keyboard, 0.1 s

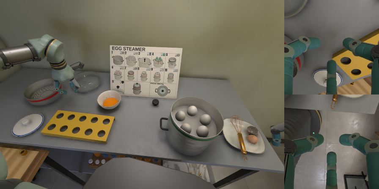R 412 352 150, 0 100 -1, 85 -1 -53, 30, tips 0 -23 146, 20 12 146, -20 12 146. L -380 443 497, -10 99 9, 95 12 -30, 43, tips 0 29 146, 26 -15 146, -26 -15 146. Base. Head 14 44. Camera 569, 0 70 72, 100 0 0

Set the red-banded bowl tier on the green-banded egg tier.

L> a23 f4 w6 e1 x1
